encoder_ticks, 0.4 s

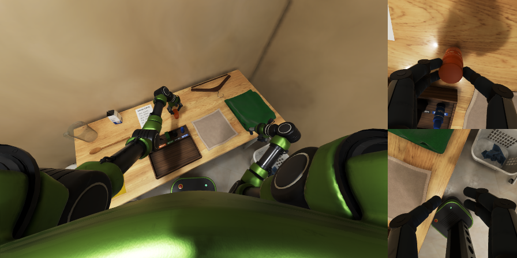R joints 42 -9 122 42 -101 94, 392 -402 203, 16 -13 -98, -61 -79 0, 36, tips 0 -27 145, 12 26 146, -12 26 146. L joints -5 32 52 34 -66 112, 672 115 96, -2 5 -100, 44 -89 -5, 30, tips 0 23 144, 12 -24 146, -12 -24 146. Torso joints 758. Base. Camera 96 -3 942, 44 -2 -90, -4 -100 0
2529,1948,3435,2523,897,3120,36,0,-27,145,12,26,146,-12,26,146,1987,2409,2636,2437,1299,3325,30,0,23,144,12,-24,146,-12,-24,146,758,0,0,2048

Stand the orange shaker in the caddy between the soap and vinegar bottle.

2529,1948,3435,2524,897,3119,36,0,-28,145,12,26,146,-12,27,146,1987,2398,2672,2430,1281,3345,15,0,11,140,12,-13,143,-12,-13,143,758,0,0,2048
